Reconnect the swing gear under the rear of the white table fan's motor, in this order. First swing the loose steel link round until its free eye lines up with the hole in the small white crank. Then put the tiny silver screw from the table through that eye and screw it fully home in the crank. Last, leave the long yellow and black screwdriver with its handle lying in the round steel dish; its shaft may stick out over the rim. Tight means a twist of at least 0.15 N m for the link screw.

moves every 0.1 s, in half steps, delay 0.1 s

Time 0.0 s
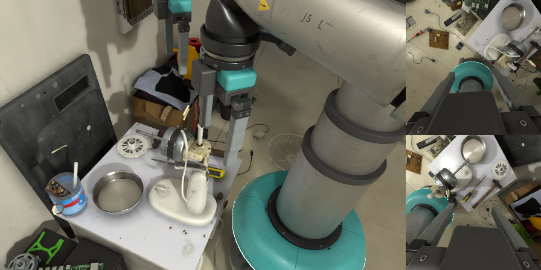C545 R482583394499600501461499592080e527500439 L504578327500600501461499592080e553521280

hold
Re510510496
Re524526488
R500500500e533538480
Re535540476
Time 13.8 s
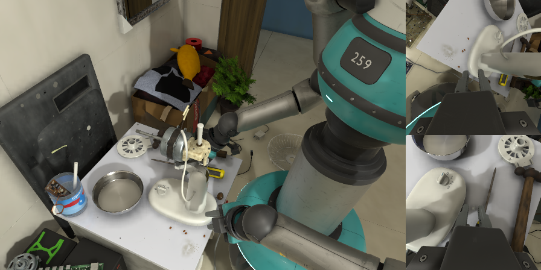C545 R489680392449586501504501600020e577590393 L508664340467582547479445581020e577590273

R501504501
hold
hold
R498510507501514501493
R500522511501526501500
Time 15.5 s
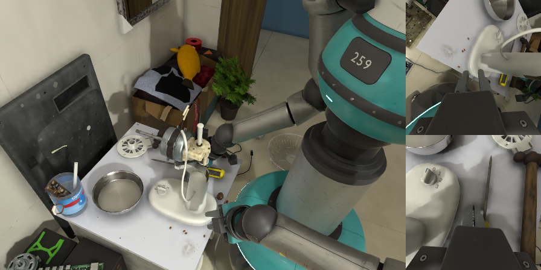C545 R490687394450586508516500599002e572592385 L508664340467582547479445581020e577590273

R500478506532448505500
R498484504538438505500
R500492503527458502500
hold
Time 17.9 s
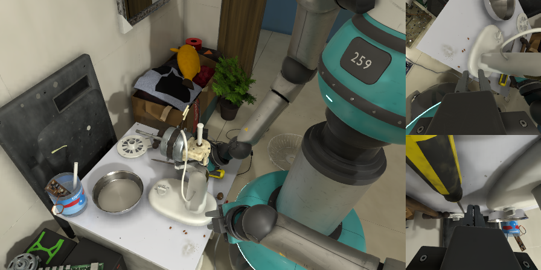C545 R484683394424564513477492403002e562590409 L508664340467582547479445581020e577590273

R501514499
R500508500
hold
hold
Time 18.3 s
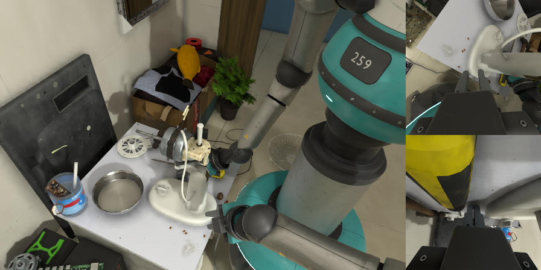C545 R484687394423563512484500401002e559592407 L508664340467582547479445581020e577590273

R500500500501500499514
hold
hold
hold
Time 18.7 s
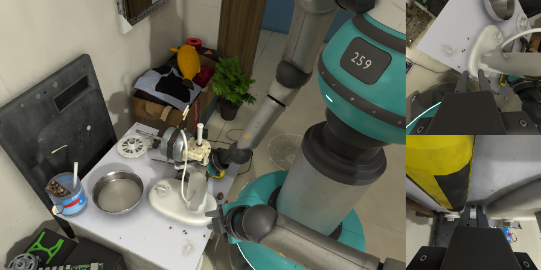C545 R484687394423563513484500401012e559592407 L508664340467582547479445581020e577590273

hold
R500502500
R500504500
hold
hold
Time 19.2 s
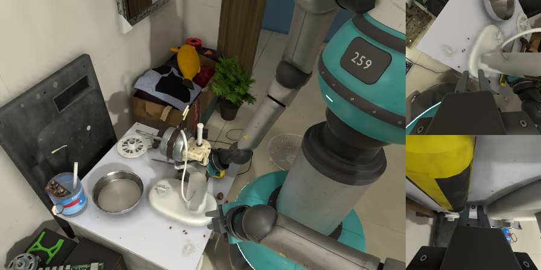C545 R484687394423563513484500401016e558592406 L508664340467582547479445581020e577590273

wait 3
R499502501498498489500
R494498503496496479500
R491496503496496484500
R489496500497496494500
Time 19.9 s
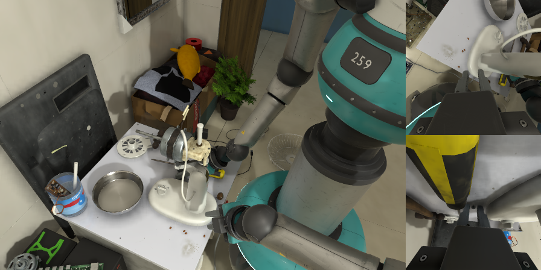C545 R484687394427567512485500401016e560591408 L508664340467582547479445581020e577590273

R493500501
R496500501
hold
hold
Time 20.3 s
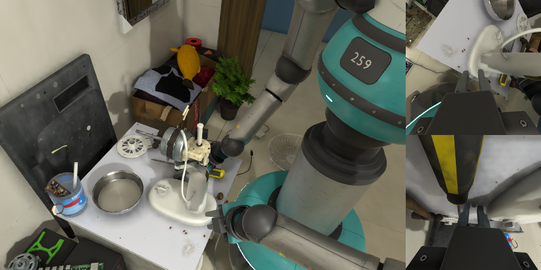C545 R482687394430571509487500401016e559590410 L508664340467582547479445581020e577590273

hold
hold
hold
R500500500500500500484
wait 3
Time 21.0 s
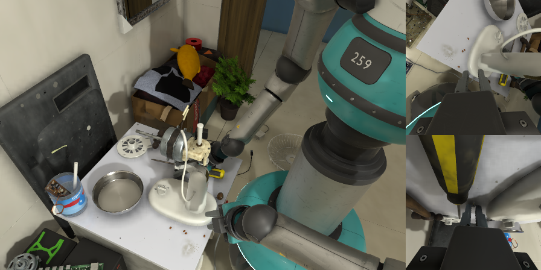C545 R482687394430571509487500401008e559590410 L508664340467582547479445581020e577590273

R500496500499502499500
R500476503490508498500
R501454504476514495500
R511448500451524488500
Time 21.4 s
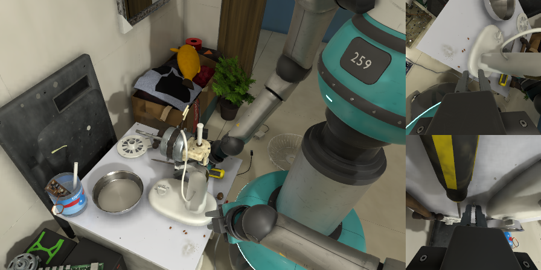C545 R482684394431572509484497401008e560589412 L508664340467582547479445581020e577590273

R523452492430536481500
R533462486423548476500
R540470481424558475500
R540472487431570479500
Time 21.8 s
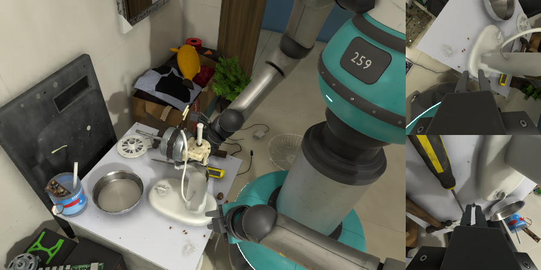C545 R485675394439579494462464415008e562580427 L508664340467582547479445581020e577590273

R537468496438580484500
R537464501442582488500
R538460503444582490500
R537456501441582492500
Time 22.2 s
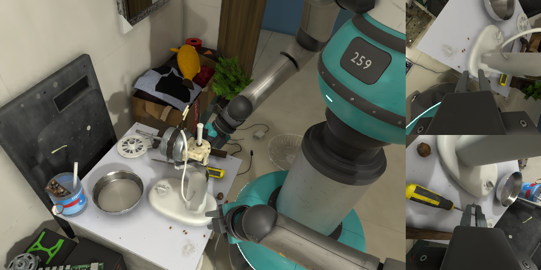C545 R495667391443581484421441482008e575576426 L508664340467582547479445581020e577590273

R534454495441580495500
R530450488439578497500
R528442477434570499500
R524434450423542506500
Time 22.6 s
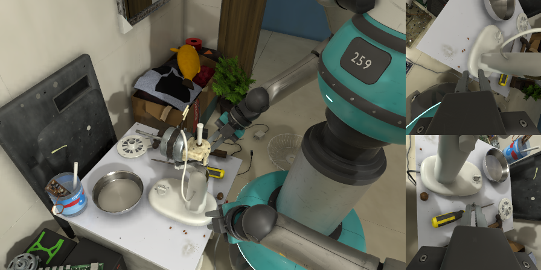C545 R502657390438577484430454555008e593572415 L508664340467582547479445581020e577590273

R521430429420512514500
R519440427432486515500
R519454436446468510500
R507470449466464505500
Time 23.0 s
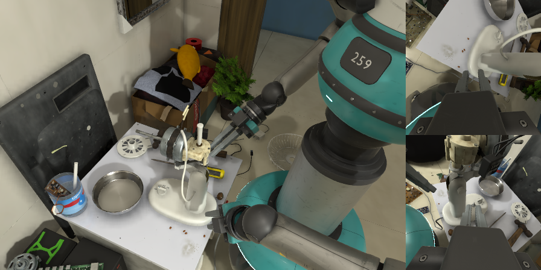C545 R507643377430557457442489580008e591562428 L508664340467582547479445581020e577590273

R491482462486470502500
R488492476497482500500
hold
hold
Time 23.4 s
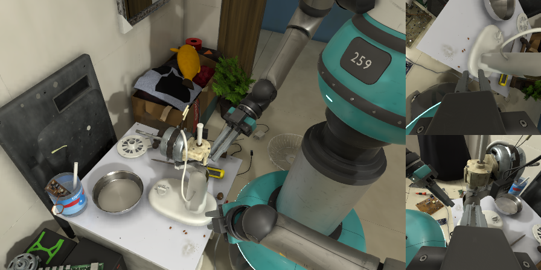C545 R506638369440547435427500568008e572559442 L508664340467582547479445581020e577590273

hold
R494502497506498497500
R489502494510496493500
R486500491
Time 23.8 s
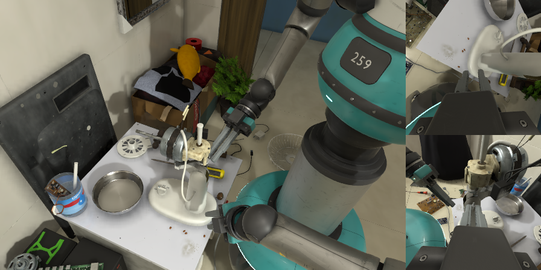C545 R506638369441549435426500567008e572560442 L508664340467582547479445581020e577590273

R489500491
R493502493
R496502493
R497500497
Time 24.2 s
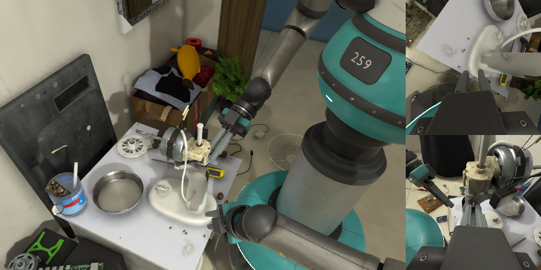C545 R504638367443552436425500566008e571561441 L508664340467582547479445581020e577590273

hold
hold
hold
hold
R497500497
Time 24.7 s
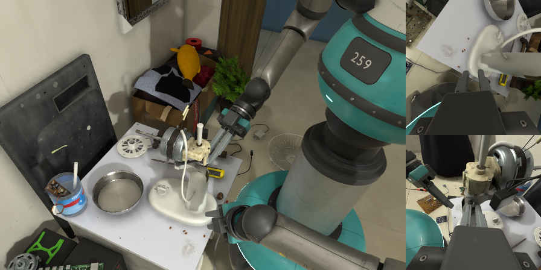C545 R503638366443552436425500566008e571561441 L508664340467582547479445581020e577590273

R495500494
R493500493
R495500494
R496500496
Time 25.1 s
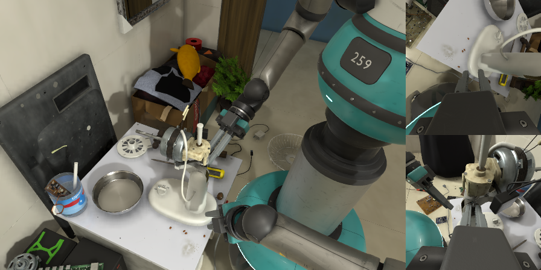C545 R502638365443552436425500566008e571562441 L508664340467582547479445581020e577590273

hold
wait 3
R500498500
R500496500497500500500
R500496500496500501500
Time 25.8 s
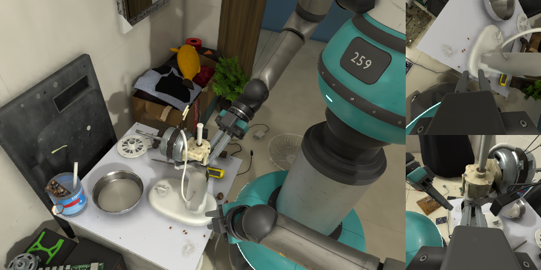C545 R502638365443552436425500566008e571563440 L508664340467582547479445581020e577590273

R500496500496500504500
R500496500496500504500
hold
hold
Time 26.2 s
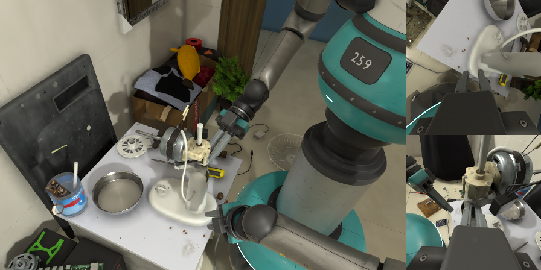C545 R502637365442549434425500566008e570562441 L508664340467582547479445581020e577590273

hold
hold
R500500500499500501500
R500498500497500503500
R499498499497500503500
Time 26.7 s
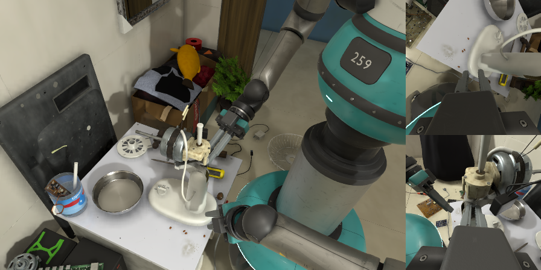C545 R502637365442548434425500566008e569562441 L508664340467582547479445581020e577590273

R499498499497500503500
hold
hold
hold
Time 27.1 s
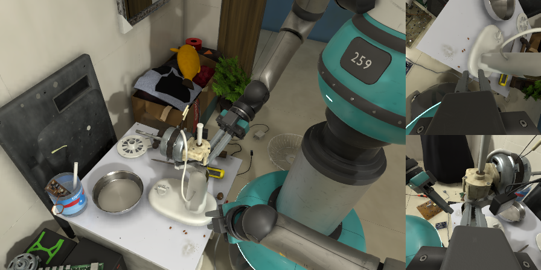C545 R502637365441545433425500566008e569562441 L508664340467582547479445581020e577590273

hold
hold
R500500500500488500500
R499500499500476500500
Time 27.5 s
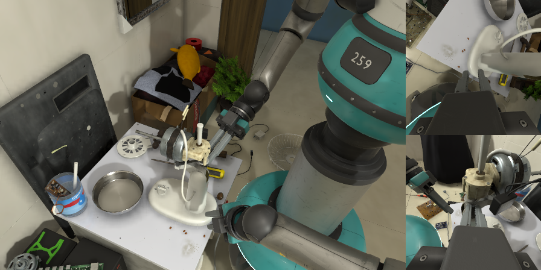C545 R502637365441545433425500566008e569562441 L508664340467582547479445581020e577590273

R500500497500470500500
R500500497500470500500
R501500499500468500500
R500502500500470500500
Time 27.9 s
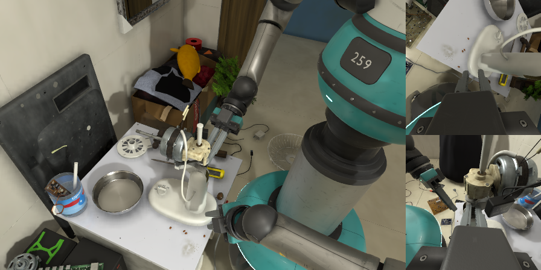C545 R502637365456545423413500550008e550557448 L508664340467582547479445581020e577590273

R500502500501482501500
R501502501501494501500
R501504501
R500506500
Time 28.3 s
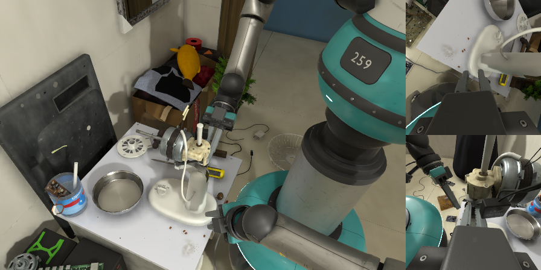C545 R502636365467545417407500537008e539554449 L508664340467582547479445581020e577590273

hold
hold
hold
hold
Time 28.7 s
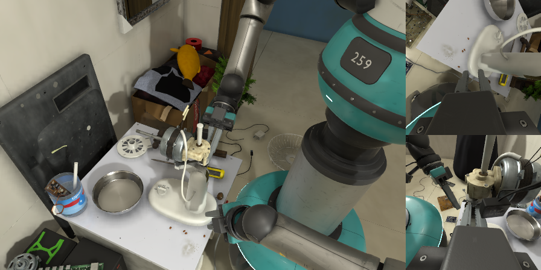C545 R501636365467544417407500536008e539554449 L508664340467582547479445581020e577590273

hold
R501504501
R501502501501500499510
hold
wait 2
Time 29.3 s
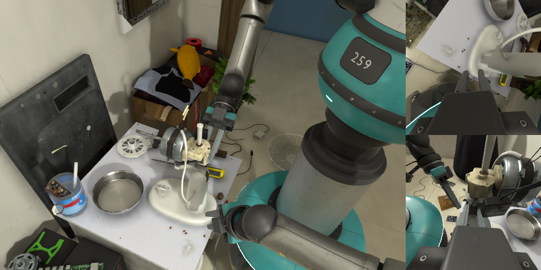C545 R502637365468545417407500536018e539554449 L508664340467582547479445581020e577590273

R499498499500504500500
R497498497494520503500
R499500496489536505500
R497500497487546509500
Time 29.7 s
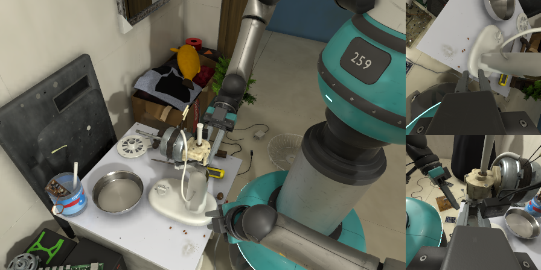C545 R501637364462543418409500542018e543556448 L508664340467582547479445581020e577590273

R496498498485548511500
R497498500485546514500
R496498498487546515500
R494496497487544518500
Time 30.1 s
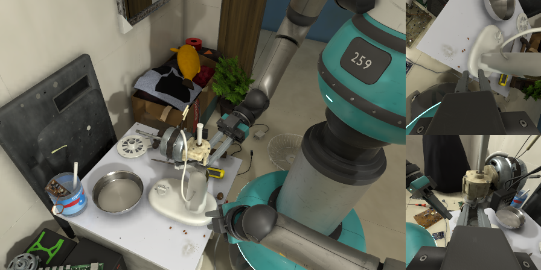C545 R501636364434531432428500570018e568566439 L508664340467582547479445581020e577590273

R496494498488540517500
R497496503493526510500
R496500507
R494500511
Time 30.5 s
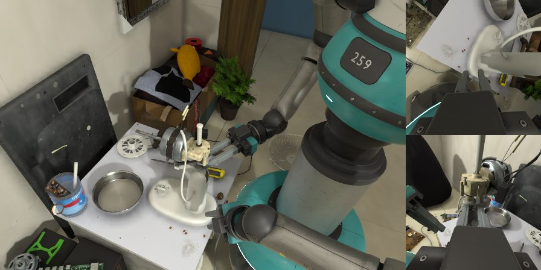C545 R501636364415518451450500587018e583573424 L508664340467582547479445581020e577590273

R494500514
R492500515
R491500514
R493500512
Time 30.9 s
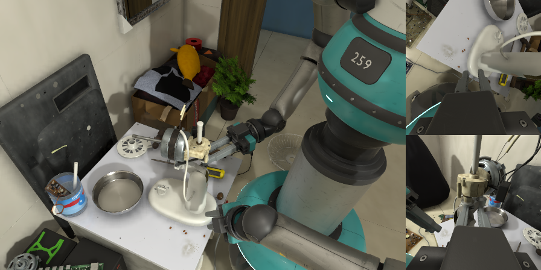C545 R499635366414518451451500587018e582573425 L508664340467582547479445581020e577590273

R493500510
R494500508
hold
R497500503
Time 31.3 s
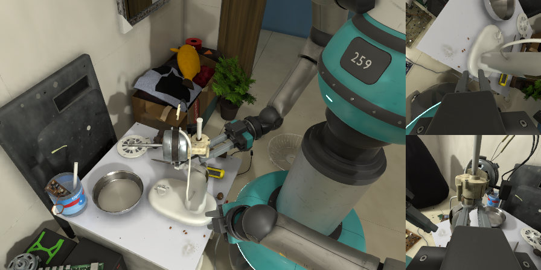C545 R498635369414518451451500587018e580572427 L508664340467582547479445581020e577590273

R499502501499500501497
R499504499497502506500
R502506496495504510500
R503504494494506511500
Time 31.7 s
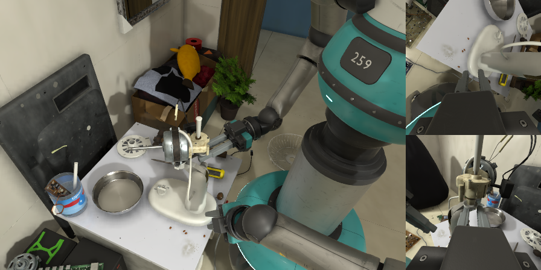C545 R498636369414516452451500587015e580573426 L508664340467582547479445581020e577590273

R500502497494506511500
R501502499496502507500
hold
R500500500
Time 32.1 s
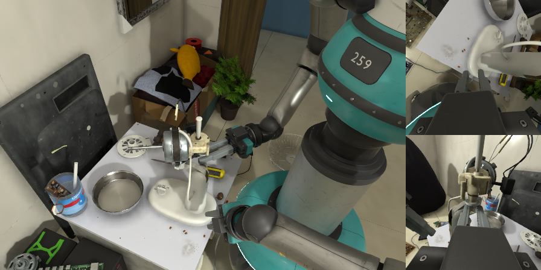C545 R498636368412507454454500589015e579577422 L508664340467582547479445581020e577590273

hold
hold
R499500501
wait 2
R500500500500500500485
